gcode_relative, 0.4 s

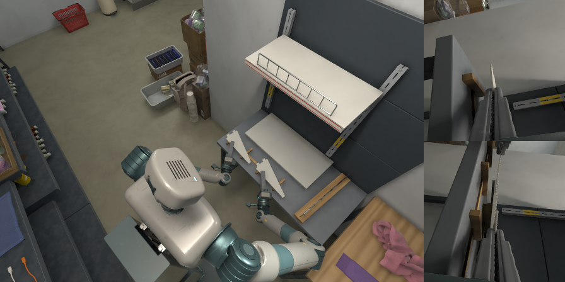R 584 -42 45, 78 62 -1, 4 -4 100, 2. L 620 233 45, 86 51 -1, 4 -4 100, 2. Base. Camera 15 -234 1343, 35 38 -86, 69 -72 -4

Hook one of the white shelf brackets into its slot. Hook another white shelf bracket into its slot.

T1 G91 G1 X23.5 Y-23.9 Z46.6 A9.5 B8.6 C-8.3 S0.0
T2 G91 G1 X25.4 Y1.2 Z46.2 A9.2 B8.8 C-8.5 S0.0
